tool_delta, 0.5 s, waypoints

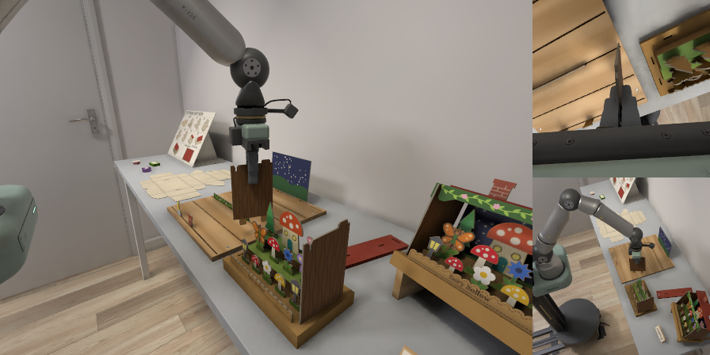R -33 167 525, 0 100 0, 29 1 -96, 2. Base. Camera 315, 0 30 95, 100 1 0

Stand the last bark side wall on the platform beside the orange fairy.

R478569505500500462498 B500500500
